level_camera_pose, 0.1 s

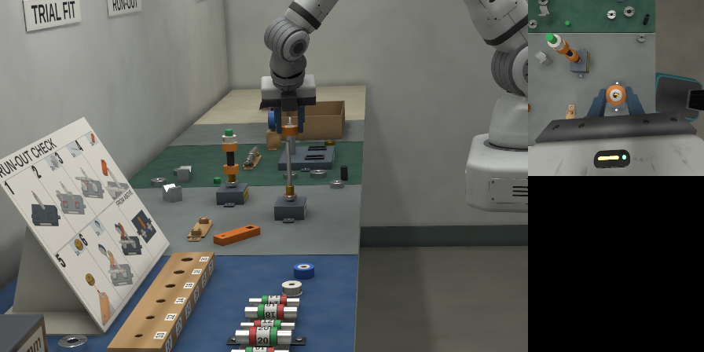R 39 318 1759, 0 87 50, 100 0 -1, 35. Camera 514, -1 23 97, 100 5 0
R510579690500587550600500499035

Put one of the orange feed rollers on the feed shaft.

R509580689500587550600501499000
